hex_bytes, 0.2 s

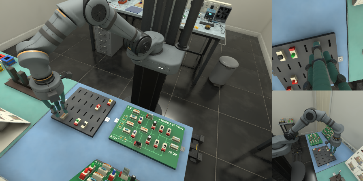R -288 590 389, 0 100 0, -99 0 -13, 26. Base. Camera 1466, 7 73 68, 100 -9 0

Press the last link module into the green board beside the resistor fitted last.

7FC802808800800800CB9800800800
